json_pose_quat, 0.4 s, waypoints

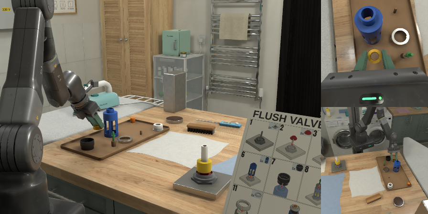R 633 100 934, 53 -19 -83, -34 -94 0, 35. Base. Camera -639 -662 1395, 90 35 -26, 36 -93 -1
{"arm": {"position": [0.633, 0.100, 0.934], "rotation": [0.050, 0.942, -0.165, 0.288], "gripper": 0.035}, "base": [0.000, 0.000, 0.000]}

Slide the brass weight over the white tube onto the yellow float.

{"arm": {"position": [0.568, -0.042, 0.991], "rotation": [0.095, 0.904, -0.312, 0.275], "gripper": 0.031}}
